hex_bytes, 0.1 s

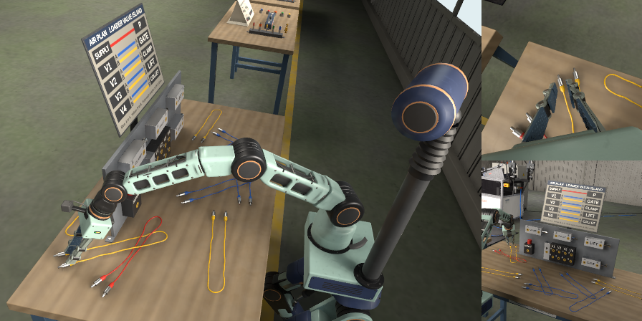R -397 903 707, -49 86 -12, -42 -11 90, 25. Base. Camera 955, 6 59 81, 99 -11 0

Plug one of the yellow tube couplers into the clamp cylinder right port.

7D57F485381D8197BDD1A800800800
